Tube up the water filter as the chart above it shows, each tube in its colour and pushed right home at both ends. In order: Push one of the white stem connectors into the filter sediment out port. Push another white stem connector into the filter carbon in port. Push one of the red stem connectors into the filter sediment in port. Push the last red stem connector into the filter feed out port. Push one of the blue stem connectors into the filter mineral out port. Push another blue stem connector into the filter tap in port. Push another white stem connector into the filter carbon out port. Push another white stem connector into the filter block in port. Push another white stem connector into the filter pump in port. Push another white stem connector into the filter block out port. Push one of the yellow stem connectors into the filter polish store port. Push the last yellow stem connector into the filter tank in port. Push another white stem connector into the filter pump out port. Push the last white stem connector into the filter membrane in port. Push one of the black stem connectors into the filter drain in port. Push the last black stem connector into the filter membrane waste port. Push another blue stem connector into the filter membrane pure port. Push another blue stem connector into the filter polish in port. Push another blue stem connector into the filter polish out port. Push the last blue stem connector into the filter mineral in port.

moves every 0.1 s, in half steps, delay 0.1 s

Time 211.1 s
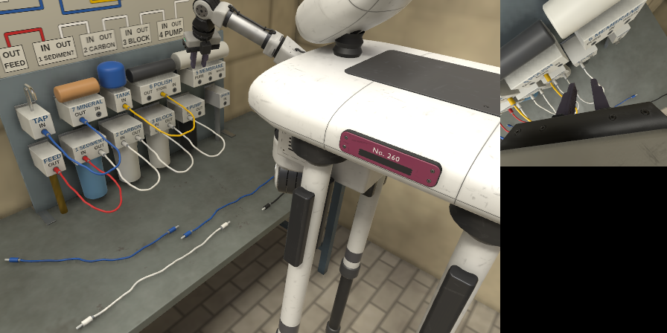C534 R462609563484590540591499541028e549595516

R566576440500540496500e562518490
R538584421500538498500e546520493
R521590411500534498500e526520499
R515590406498530498500e514518500
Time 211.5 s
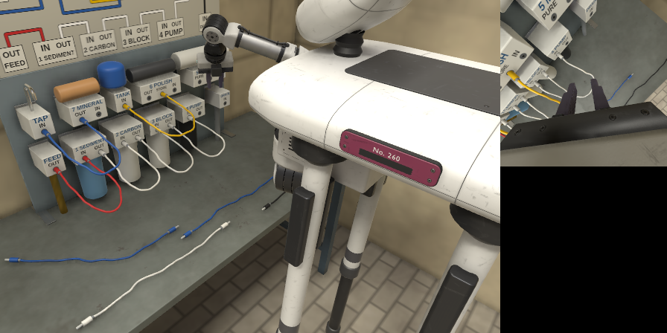C534 R472623551495590543599497517028e559598514

R511588404498530498500e508492494
R511588404498530498500e498478492
R511588404498530498500e488486500
R511590406498528498500
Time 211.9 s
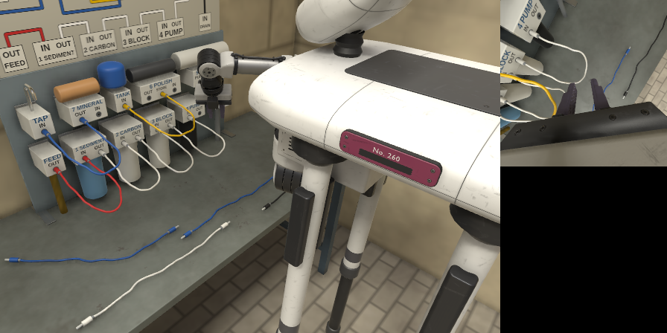C534 R475642531506590543600496495028e562597513

R511588408498528498500
R511588406498530498500
R511586406498530500500e451522520
R511588406498530500500e441516518
